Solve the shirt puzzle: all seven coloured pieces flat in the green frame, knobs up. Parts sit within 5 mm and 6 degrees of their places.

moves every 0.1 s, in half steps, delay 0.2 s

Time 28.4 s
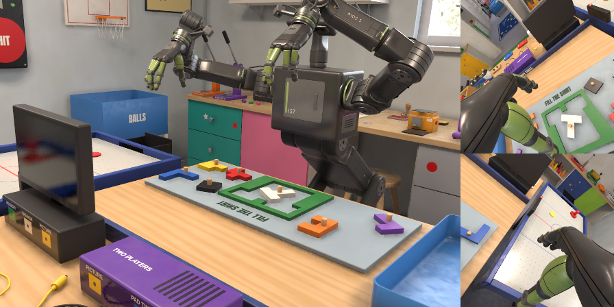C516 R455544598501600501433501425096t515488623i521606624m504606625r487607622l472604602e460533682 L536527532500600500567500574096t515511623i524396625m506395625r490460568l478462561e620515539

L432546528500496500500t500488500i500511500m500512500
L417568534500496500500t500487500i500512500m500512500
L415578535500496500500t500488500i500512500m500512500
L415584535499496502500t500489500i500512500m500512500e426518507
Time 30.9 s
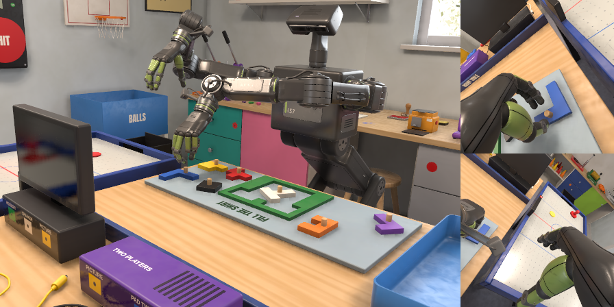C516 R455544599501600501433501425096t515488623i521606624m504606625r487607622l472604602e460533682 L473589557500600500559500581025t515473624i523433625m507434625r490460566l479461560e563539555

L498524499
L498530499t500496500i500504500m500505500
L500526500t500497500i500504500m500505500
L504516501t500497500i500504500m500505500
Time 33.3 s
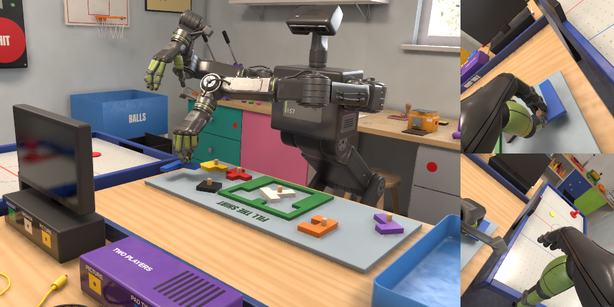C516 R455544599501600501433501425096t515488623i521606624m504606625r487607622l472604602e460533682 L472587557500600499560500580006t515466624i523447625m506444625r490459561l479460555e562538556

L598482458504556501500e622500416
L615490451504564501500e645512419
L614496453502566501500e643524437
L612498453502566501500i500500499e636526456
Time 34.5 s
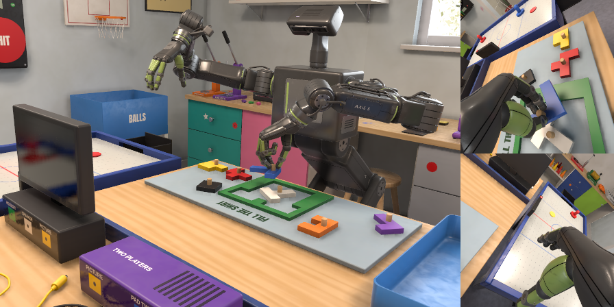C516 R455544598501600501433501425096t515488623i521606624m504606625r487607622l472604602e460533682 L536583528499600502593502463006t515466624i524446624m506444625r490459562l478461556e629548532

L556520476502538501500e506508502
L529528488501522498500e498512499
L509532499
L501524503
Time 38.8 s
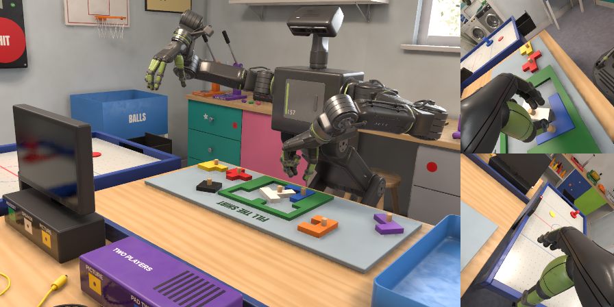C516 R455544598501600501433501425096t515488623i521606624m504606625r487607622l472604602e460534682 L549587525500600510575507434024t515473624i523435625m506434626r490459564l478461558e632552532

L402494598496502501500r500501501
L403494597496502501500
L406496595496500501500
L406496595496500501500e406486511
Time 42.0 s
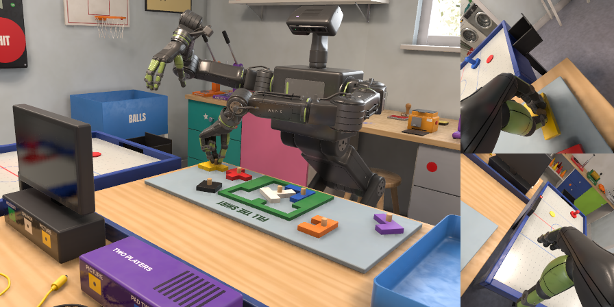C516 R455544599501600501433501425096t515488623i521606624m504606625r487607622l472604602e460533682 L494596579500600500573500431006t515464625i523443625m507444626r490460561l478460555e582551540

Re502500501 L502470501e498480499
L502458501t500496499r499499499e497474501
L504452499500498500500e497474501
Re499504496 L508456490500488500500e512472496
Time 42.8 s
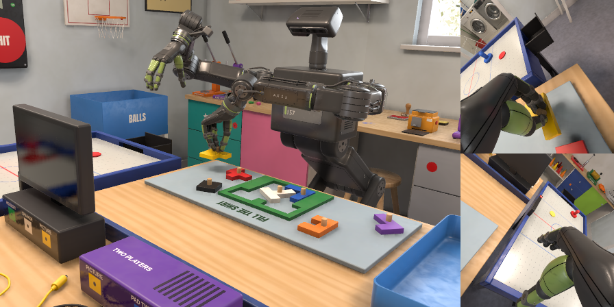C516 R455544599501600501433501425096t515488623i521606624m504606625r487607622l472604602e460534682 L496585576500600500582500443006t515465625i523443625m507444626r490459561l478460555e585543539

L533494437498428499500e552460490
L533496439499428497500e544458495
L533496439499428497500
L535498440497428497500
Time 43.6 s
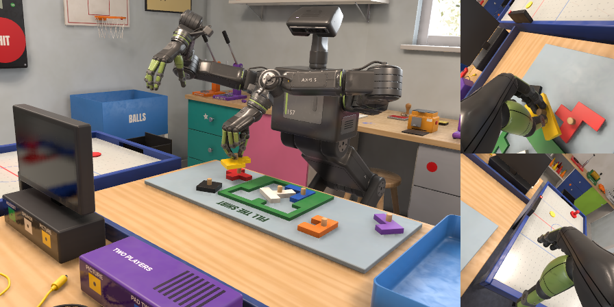C516 R455544599501600501433501425096t515488623i521606624m504606625r487607622l472604602e460534682 L509583549504600500590496543007t515465625i524443626m507444626r490459562l479460556e603529536

L533498439495428496500
L533496439494428498500
L533498439494428498500
L533498439495428496500
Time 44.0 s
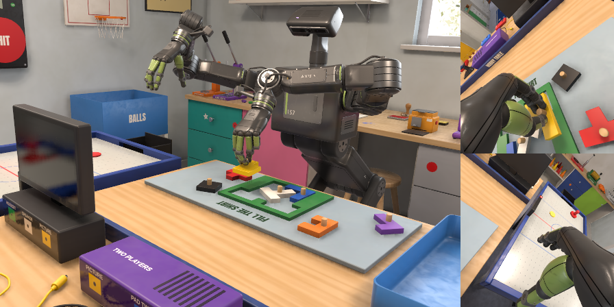C516 R455544599501600501433501425096t515488623i521606624m504606625r487607622l472604602e460534682 L516583536506600500555497583007t515465625i524443626m507444626r490459562l479460556e602526537

L535498440495428496500e472494510
L535498440493428496500e469496511
L533496437493428496500e465504510
L533498439492430498500e463510509
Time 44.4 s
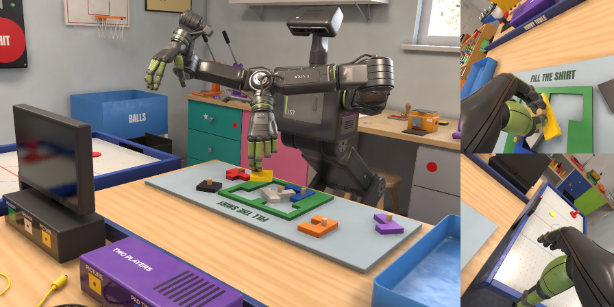C516 R455544598501600501433501425096t515488623i521606624m504606625r487607622l472604602e460534682 L522583524507600500511499599007t515465625i524443626m507444626r490459562l479460556e598525538

L533500439492430498500e461514510
L535504440492430498500
L534508442492432498500
L527514456494446498500
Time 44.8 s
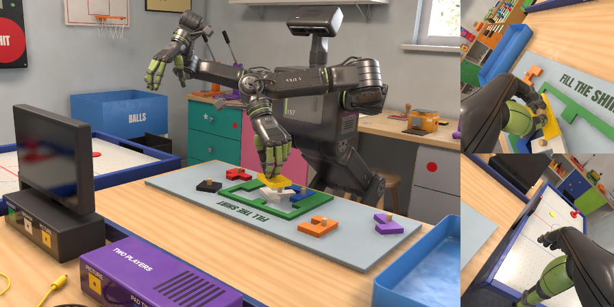C516 R455544599501600501433501425096t515488623i521606624m504606625r487607622l472604602e460534682 L530583509510600500453504588007t515465625i524443626m507444626r490459562l479460556e590526540

L518520472494462498500
L509528486496480499500
L504532495
L502520501
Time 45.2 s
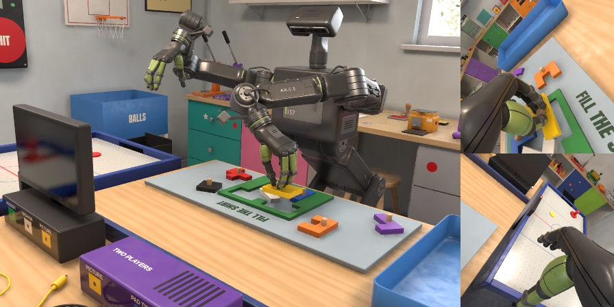C516 R455544598501600501433501425096t515488623i521606624m504606625r487607622l472604602e460534682 L534587500511599500425508565007t515465625i524443626m507444626r490459562l479460556e583533542

hold
hold
hold
L500500500498502499500
L501504498497502497500
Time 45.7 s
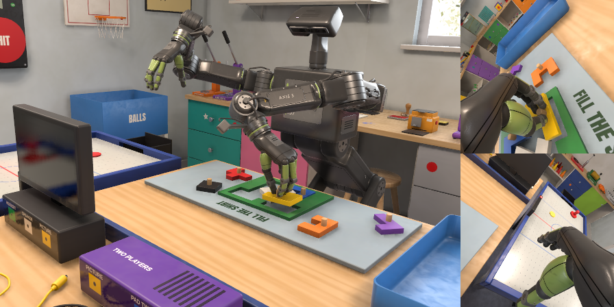C516 R455544599501600501433501425096t515488623i521606624m504606625r487607622l472604602e460534682 L534591500511599500424508565007t515465625i524443626m507444626r490459562l479460556e582536542

L500508500
L500508500
L502510501
L504510501
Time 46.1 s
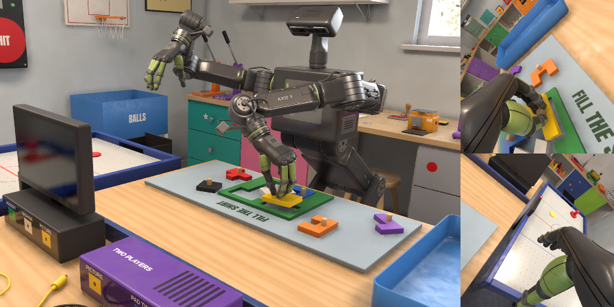C516 R455544599501600501433501425096t515488623i521606624m504606625r487607622l472604602e460534682 L534592500512599498425510565007t515465625i524443626m507444626r490459562l479460556e581536542

L500506500
L494500500
L496500501501502504500
L504502499503502511500
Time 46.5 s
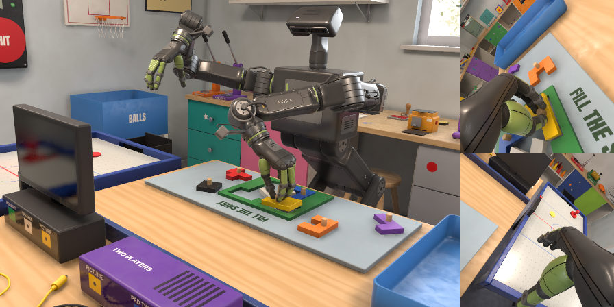C516 R455544599501600501433501425096t515488623i521606624m504606625r487607622l472604602e460534682 L534594499512599498425510565007t515465625i524443626m507444626r490459562l479460556e580538542

L509504499504500514500e525494487
L509506497503498511500e518494491
L507506498
hold
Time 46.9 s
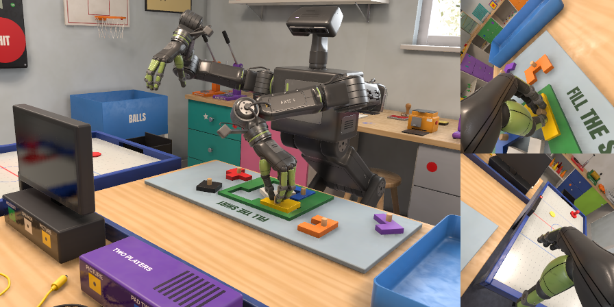C516 R455544599501600501433501425096t515488623i521606624m504606625r487607622l472604602e460534682 L533595499506600500425505566006t515465624i524443626m507444626r490459562l479460556e583537541

L502502501
hold
hold
hold
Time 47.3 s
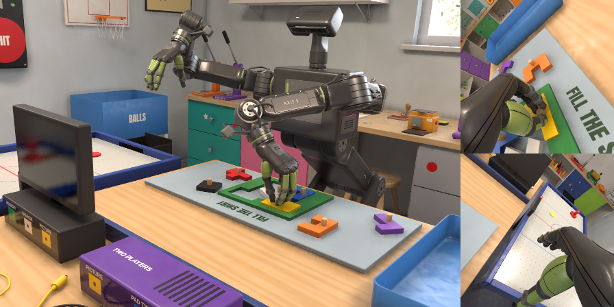C516 R455544599501600501433501425096t515488623i521606624m504606625r487607622l472604602e460534682 L534596499504600500424503565007t515465624i524443626m507444626r490459562l479460556e584537540

Lt500499500m500501500
L504496501t500501500i500499500m500499500
Lt500502500i500497500m500498500
L502492501t500504500i500495500m500496500
L502476501t500509500i500491500m500489500r500500501l500500501
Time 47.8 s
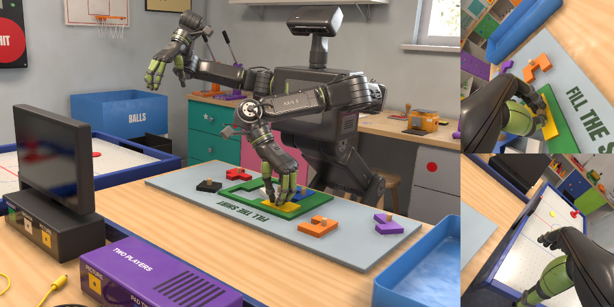C516 R455544599501600501433501425096t515488623i521606624m504606625r487607622l472604602e460534682 L534596499504600500424503565008t515466625i524443626m507443626r490459562l479460556e585537540

L501460503500502500500t500506500m500491500r500500502l500500502
L504462514501510503500m500495499
L506472527501522503500r500500502l500500502
L511482550501536503500r500500502
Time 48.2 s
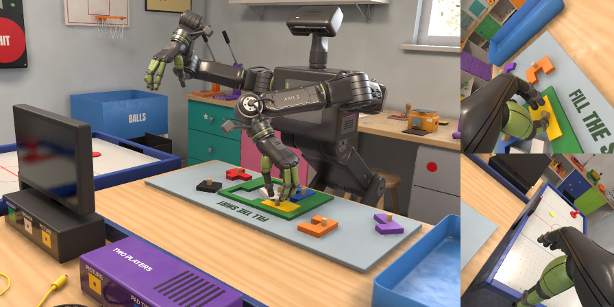C516 R455544598501600501433501425096t515488623i521606624m504606625r487607622l472604602e460534682 L534592499504600500425503566024t515473625i524435626m507434626r490459563l479461557e585535540

L512486571501548503500
L515492583501554504500t500499500e565472488
L514500580501552504500r500501501
L511508563501542503500
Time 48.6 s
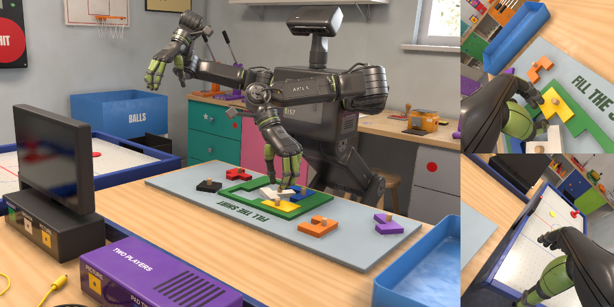C516 R455544598501600501433501425096t515488623i521606624m504606625r487607622l472604602e460534682 L536588509502600500443501582025t515474625i524433626m507433625r490459565l478461559e596530537

L508512540502530501500
L504508520502516501500
hold
hold
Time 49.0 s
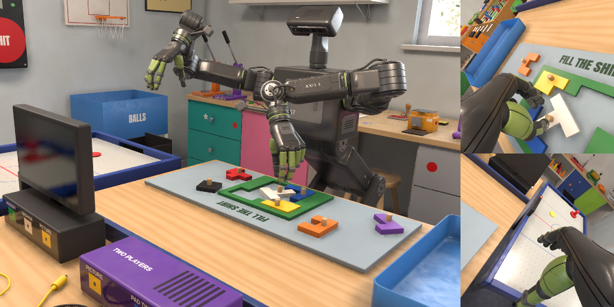C516 R455544599501600501433501425096t515488623i521606624m504606625r487607622l472604602e460534682 L538589521500600499470501595024t515473625i524433626m507433625r490460566l478461559e605527536

hold
L502510501t500494500i500506500m500505500
L500524500
L500530500t500494500i500506500m499505500
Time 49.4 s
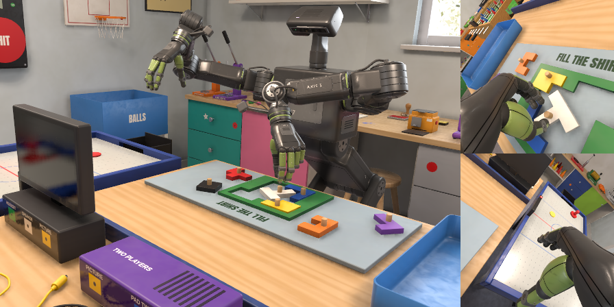C516 R455544598501600501433501425096t515488623i521606624m504606625r487607622l472604602e460534682 L538590523500600500474500596024t515472625i524433626m507434625r490460566l478461559e606527535

L502526501t500495500i500506500m500505500
L504516501t500495500i500506500m500505500
Lt500495500i500506500m500505500
Lt500499500i500507500m499500500
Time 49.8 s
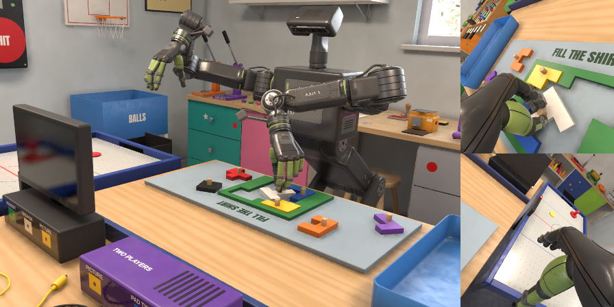C516 R455544598501600501433501425096t515488623i521606624m504606625r487607622l472604602e460534682 L538596523500600500474500596009t515465625i524442626m506441625r490460566l478461559e605530535

Lt500495498i499503499m500502499r500500499
Lt500493497i499502498m500503498r500500497l501500498
Lt500492498i499502498m500505499
L502496501i500503498r500500497l500500497
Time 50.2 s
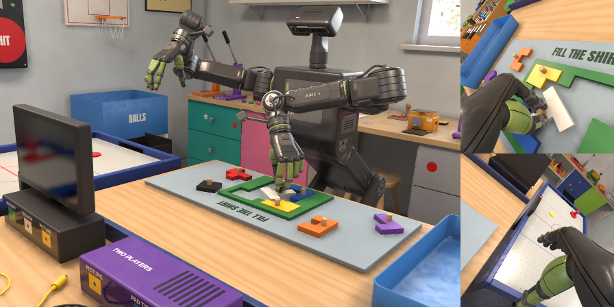C516 R455544599501600501433501425096t515488623i521606624m504606625r487607622l472604602e460534682 L538596523500600500474500596006t515464625i524446627m506442626r490460566l478461559e605531535

L502484501r500499498
L500470500t501494498r500499498
L500458500i499502499e504476506
L502454501500502500500m500504498
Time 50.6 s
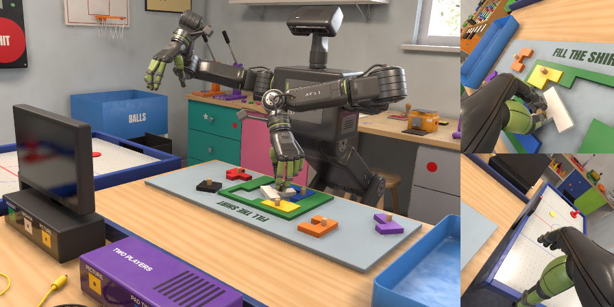C516 R455544598501600501433501425096t515488623i521606624m504606625r487607622l472604602e460534682 L538594523500600500474500596004t515463625i524446626m506442626r490460562l478460556e605530535

L502466501500514500500
L502482501500528500500t500494499
L501492503502546501500
L501496503502562501500
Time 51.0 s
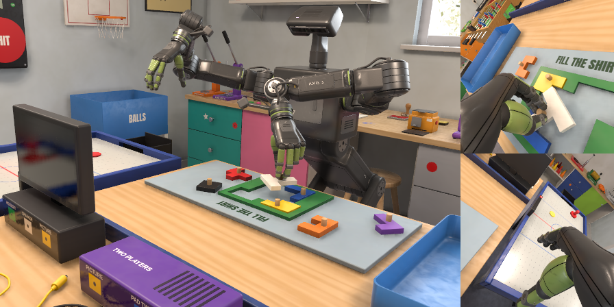C516 R455544599501600501433501425096t515488623i521606624m504606625r487607622l472604602e460534682 L538587523500600500480500598005t515463625i524446626m506442626r490459562l478461556e607526536

L502496501502568501500e564506496
L502498501501568503500r500500501
L501498503499570502500
L501498503500570500500
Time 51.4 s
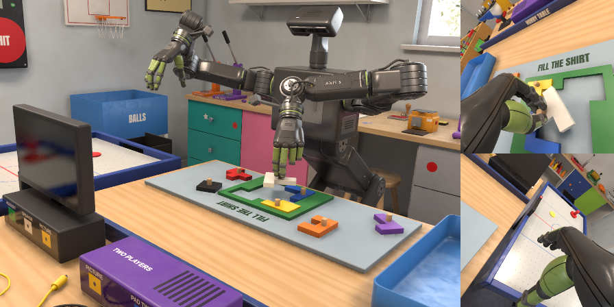C516 R455544598501600501433501425096t515488623i521606624m504606625r487607622l472604602e460534682 L538586523501600501525499597005t515464625i524446625m506442626r490459562l478461556e618527534

L501498503502570501500e552516502
L502498501502570501500
L504496501501570503500
L503498503501570503500
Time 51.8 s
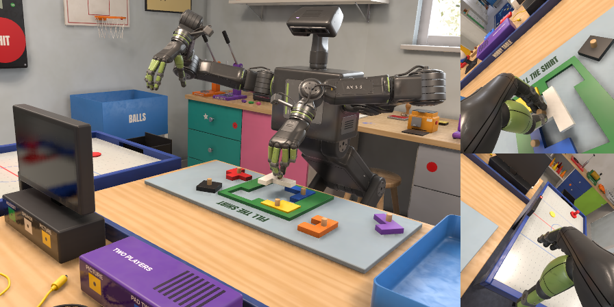C516 R455544598501600501433501425096t515488623i521606624m504606625r487607622l472604602e460534682 L538586523501600501565499576005t515464625i524446626m506442626r490459562l478461556e630531534

L502498501500570500500
L500498500500572500500
L501498503502570501500
L501498503501570503500e481514494
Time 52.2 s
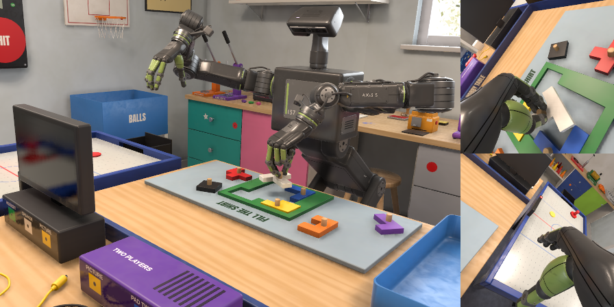C516 R455544598501600501433501425096t515488623i521606624m504606625r487607622l472604602e460534682 L538586523501600501596498527005t515464625i524446625m506442626r490459562l478461556e637535535

L501498503501572503500
L501498503499572502500
L501500504500572500500
L501500503502568501500
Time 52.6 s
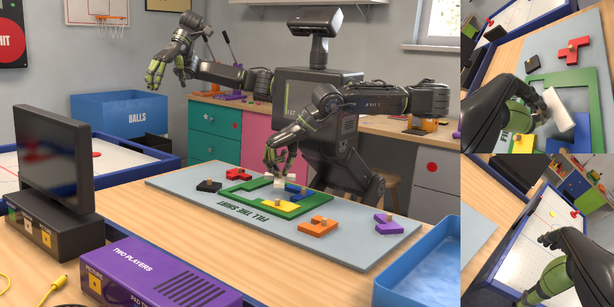C516 R455544598501600501433501425096t515488623i521606624m504606625r487607622l472604602e460534682 L538586523501600502598499482005t515464625i524446625m506442626r490459562l478461556e634539533

L501500503502556501500
L501504503500538500500
L501518503500520500500
L502528501e494504500
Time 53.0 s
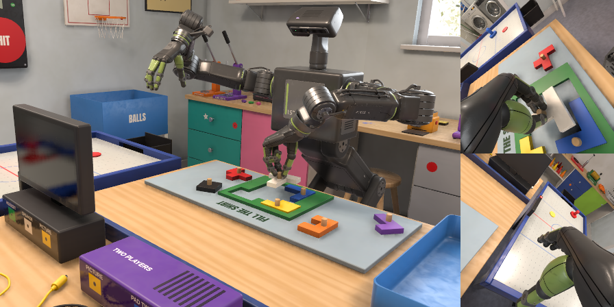C516 R455544598501600501433501425096t515488623i521606624m504606625r487607622l472604602e460534682 L538586524501600502579500438005t515464625i524446625m506442626r490459562l478461556e624543532

L502520501e498504499
Le500502500
hold
hold
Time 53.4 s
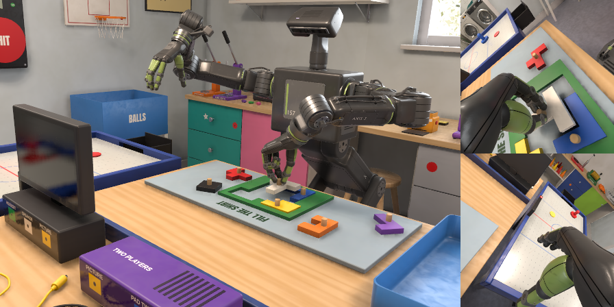C516 R455544598501600501433501425096t515488623i521606624m504606625r487607622l472604602e460534682 L538591524501600502573501431005t515464625i524446625m506442626r490459562l478461556e621545531

hold
hold
L501500503497500503500
L501504503496504505500
L503506503496504505500
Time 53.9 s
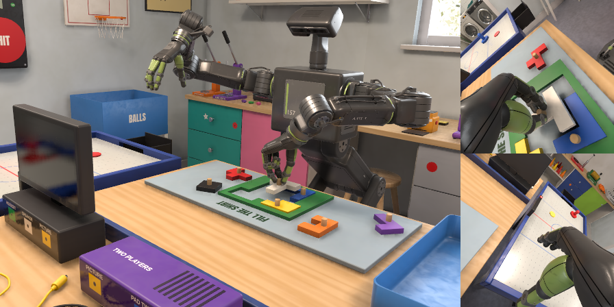C516 R455544598501600501433501425096t515488623i521606624m504606625r487607622l472604602e460534682 L538591524501600502573500432005t515464625i524446625m506442626r490459562l478461556e622545531

L503508503
L501510503
L499510502
L502508501
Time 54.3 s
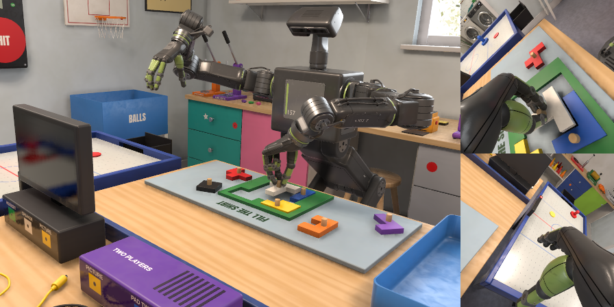C516 R455544598501600501433501425096t515488623i521606624m504606625r487607622l472604602e460534682 L538593524498600500572501430005t515464625i524446625m506442626r490459562l478461556e623546531

L506508502
L506506502
L503504503
hold
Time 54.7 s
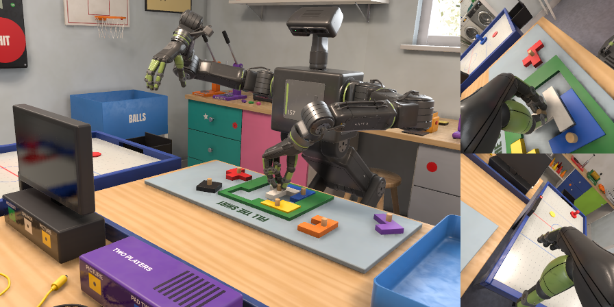C516 R455544598501600501433501425096t515488623i521606624m504606625r487607622l472604602e460534682 L538595524498600500572501430005t515464625i524446625m506442626r490459562l478461556e624547531

hold
Lt501495499i500501500m500503499
L502498501t500498500m500501500
Lt500501500i500499500m500499500
L502494501t500503500i500497500m500497500
L502476501t500505500i500495500m500495500
L499458504t500511499i500488500m500489499r500500502l500500502
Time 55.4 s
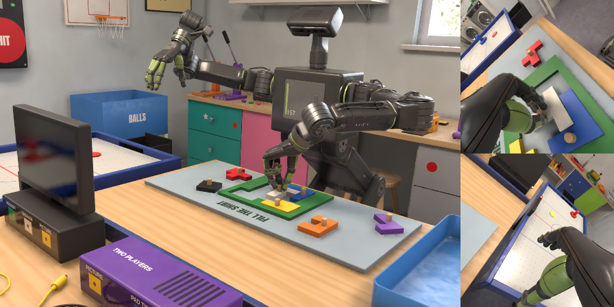C516 R455544598501600501433501425096t515488623i521606624m504606625r487607622l472604602e460534682 L538596524498600500572501430007t515465626i524445626m506441626r490459562l478461556e624547531

L489456515499490502500t500508499i500490500m500494499
L477464532500476500500t500504499r500500502
L458472556500458500500r500500502l501500502e509472503
L443480578501444498500t500499500i499500500m500501500e499460504
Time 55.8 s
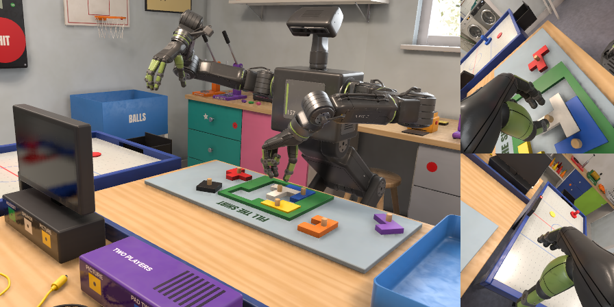C516 R455544598501600501433501425096t515488623i521606624m504606625r487607622l472604602e460534682 L537588526498600500575501434026t515474625i524434626m506432625r490459564l478461557e624545532

L435486590501438498500e484454505
L434494592500438500500e463440509
L438500587500440500500e449434513
L442504580502444501500e433438518
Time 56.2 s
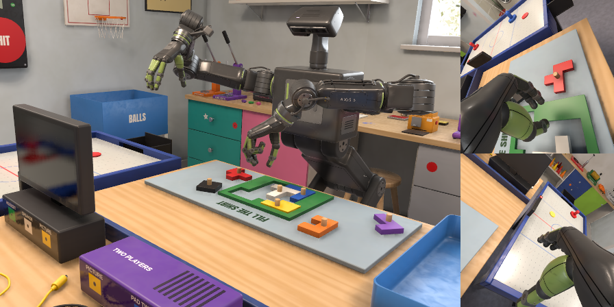C516 R455544598501600501433501425096t515488623i521606624m504606625r487607622l472604602e460534682 L525585542500600499595500469025t515473625i523433626m506433625r490459566l479461559e623537532

L453514567502452501500
L467522548502464501500
L482518528500476500500
L494508511
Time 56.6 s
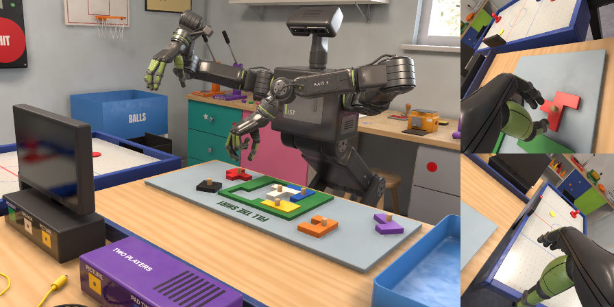C516 R455544599501600501433501425096t515488623i521606624m504606625r487607622l472604602e460534682 L514587557501600499600499503025t515473625i523433626m506433625r490459566l479461559e611524536

hold
hold
Lt500498500i500502500m500501500
L502510501t500494500i500506500m500505500
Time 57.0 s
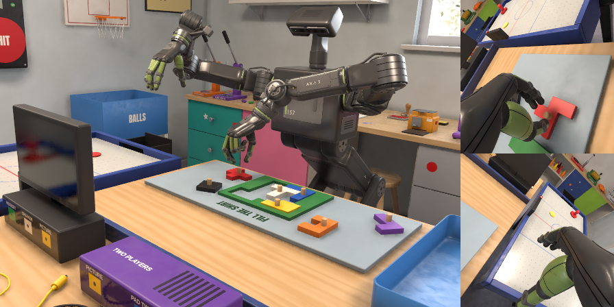C516 R455544598501600501433501425096t515488623i521606624m504606625r487607622l472604602e460534682 L512590561501600499599499514025t515473625i523433626m506433625r490459566l479461559e605523537

L502522501
L502530501t500495500i500506500m500505500
L502526501t500495500i500506500m500505500
L502516501t500495500i500506500m500505500
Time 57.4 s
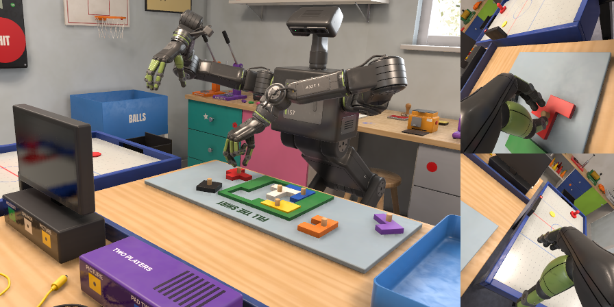C516 R455544599501600501433501425096t515488623i521606624m504606625r487607622l472604602e460534682 L512593560501600500599499514015t515468625i523439626m506438625r490459566l479461559e605524537

Lt500495500i500507500m500505500
Lt500499500m500501500
Lt500494498i500503499m500502499r500500499
Li499501498m500502498r500500497l500500498
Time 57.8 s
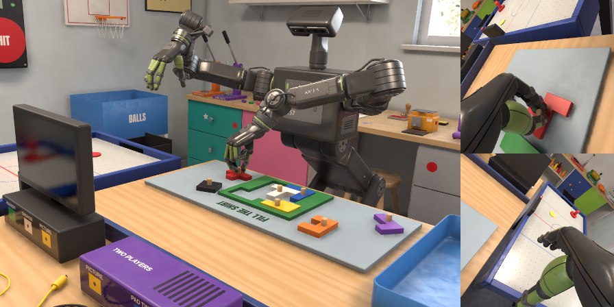C516 R455544599501600501433501425096t515488623i521606624m504606625r487607622l472604602e460534682 L512596560501600500599499514006t515465625i524445627m507442626r490459566l479461559e604527536

Lt500492498i499502499m500505499
L502496501i499503499r500500497l500500497
L502484501r500499498e503486503
L502470501t500494498l500499498
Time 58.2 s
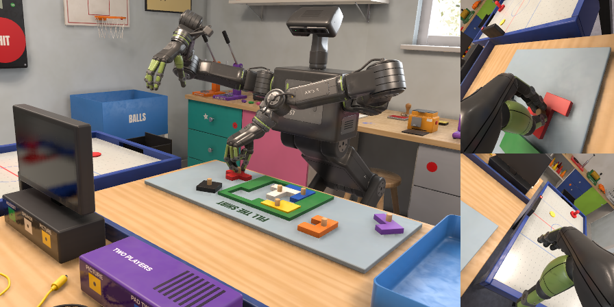C516 R455544599501600501433501425096t515488623i521606624m504606625r487607622l472604602e460534682 L512596560501600500599499514005t515464625i524445626m507442626r490460563l479461557e604527536

L502456501m499504498
L503452499499498502500
L508458490500488500500l501500501
L513468479500474500500i500502499
